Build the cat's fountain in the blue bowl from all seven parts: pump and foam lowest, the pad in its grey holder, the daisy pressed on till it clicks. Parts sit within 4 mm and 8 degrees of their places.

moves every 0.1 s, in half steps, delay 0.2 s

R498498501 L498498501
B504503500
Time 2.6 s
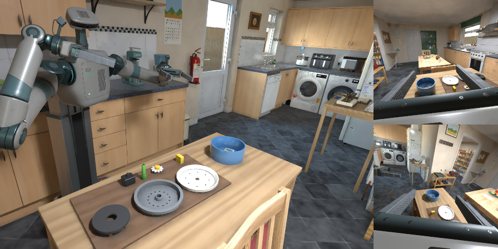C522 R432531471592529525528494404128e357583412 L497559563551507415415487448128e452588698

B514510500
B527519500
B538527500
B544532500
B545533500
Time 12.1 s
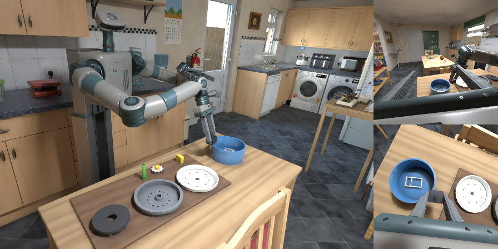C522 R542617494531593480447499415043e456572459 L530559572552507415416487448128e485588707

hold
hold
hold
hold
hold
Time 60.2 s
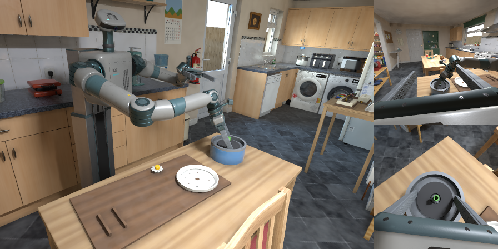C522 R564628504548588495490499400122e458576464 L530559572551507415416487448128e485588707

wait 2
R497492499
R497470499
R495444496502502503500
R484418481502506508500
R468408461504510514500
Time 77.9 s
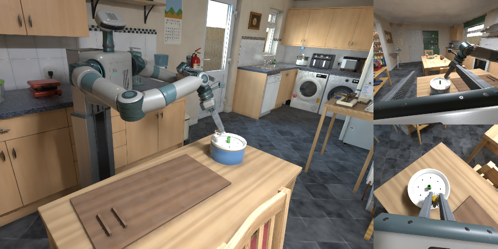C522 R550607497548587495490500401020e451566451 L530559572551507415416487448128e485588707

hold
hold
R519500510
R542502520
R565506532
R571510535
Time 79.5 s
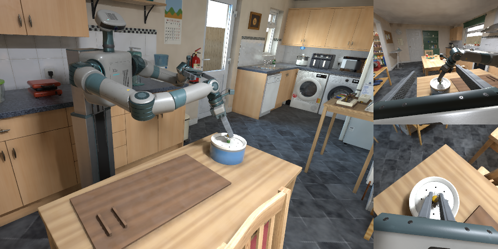C522 R564615503549587494490499401020e459569462 L530559572551507415415487448128e485588707

R497508499
R497500499
R497492499
R497486499
R497484499
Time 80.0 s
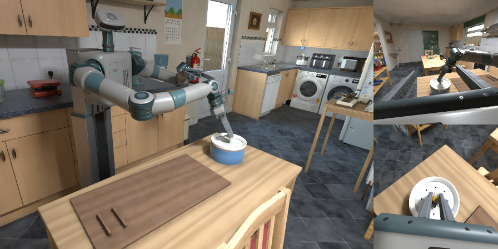C522 R564615503549587494490499401020e459569462 L530559572551507415416487448128e485588707

hold
hold
hold
hold
hold
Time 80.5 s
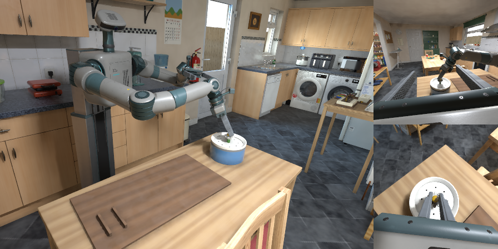C522 R564614503548587495490500401020e459569462 L530559572551507415416487448128e485588707

R496498498
R496504498
R496508498
R496510500
hold
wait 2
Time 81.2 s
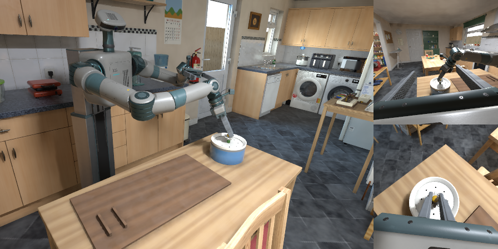C522 R564615503549587495490499401020e459569462 L530559572551507415416487448128e485588707

R497500499501500502530
hold
hold
hold
hold
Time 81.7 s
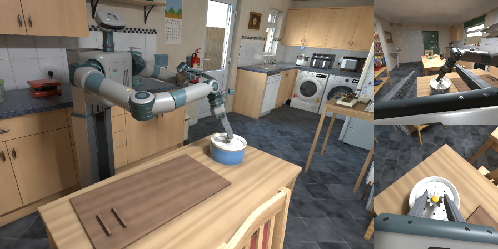C522 R564616503548588495490500401051e459569463 L530559572551507415416487448128e485588707

hold
R496494498
R496474498
R493448500
R473420502
R446406503
R416408507
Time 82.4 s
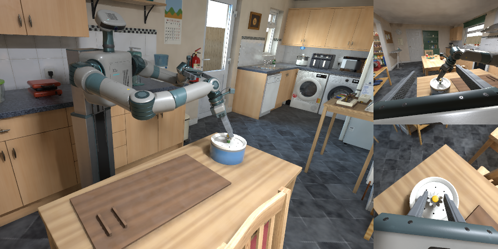C522 R563611503548588495490500401050e459566462 L530559572551507415416487448128e485588707

R396416507e466458450
R385430509
R385438509
R400452507
R421462507
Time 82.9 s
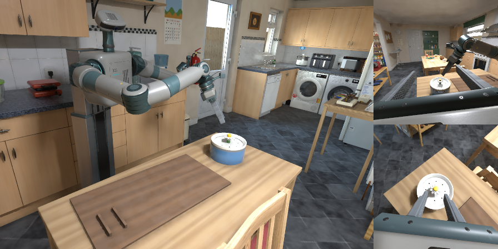C522 R546594505549587495490500401050e452558452 L530559572551507414415487448128e485588707

R449476504
hold
hold
hold
R497498499500500500500
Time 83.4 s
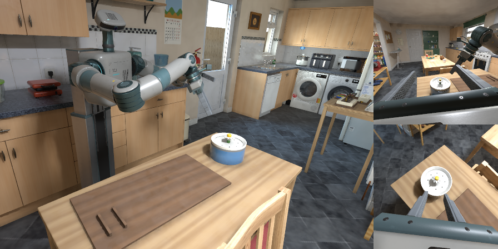C522 R534588507548587495490500401050e449556448 L530559572551507415416487448128e485588707

hold
hold
hold
hold
hold
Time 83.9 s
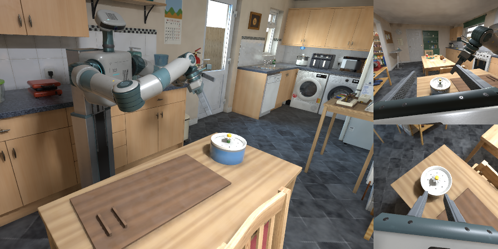C522 R534588507548588495490500401050e449556448 L530559572551507415416487448128e485588707

hold
hold
hold
hold
hold
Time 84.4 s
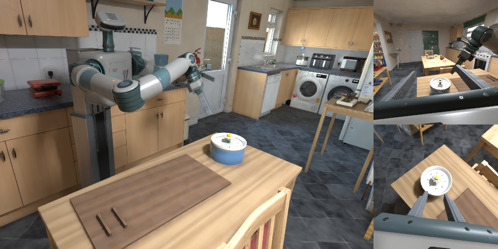C522 R534588507548588495490500401050e449556448 L530559572551507415416487448128e485588707

done
